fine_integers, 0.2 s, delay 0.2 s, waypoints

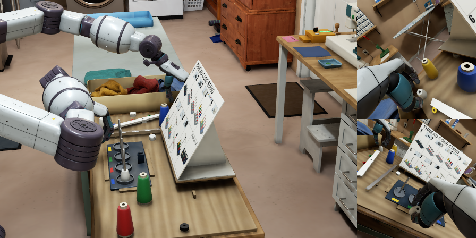R 529 45 112, 0 1 -100, 100 -7 0, 18, tips 21 38 153, 34 75 155, 9 78 155. L 879 418 78, 0 0 -100, -95 30 0, 39, tips 21 -28 153, 33 -88 155, 9 -88 154. Base. Camera 563 -1747 971, 13 90 -41, 99 -15 -2
52854,4524,11190,-22942,-21329,-54,1841,2123,3777,15281,3422,7533,15463,917,7784,15479,87865,41799,7824,-18609,25296,-60,3925,2085,-2816,15302,3332,-8810,15452,887,-8753,15446,0,0,0

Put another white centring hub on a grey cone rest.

57087,255,17969,-23555,-20721,21,358,2270,4820,15037,3296,6886,15272,885,7223,15253,87894,41761,7925,-18606,25292,-57,3930,2090,-2815,15298,3330,-8751,15442,889,-8748,15450,-3,-19,-3
